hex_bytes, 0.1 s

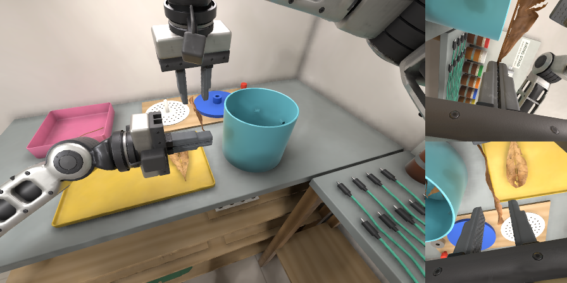R -36 173 320, -5 98 18, -94 2 -33, 32. L -14 224 245, 95 7 29, 6 -100 5, 1. Base. Head -10 43. Camera 1249, 0 69 73, 100 0 0

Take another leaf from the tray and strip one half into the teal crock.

80080086780B7E77FBBD3800800800800800800FFF800800800800800
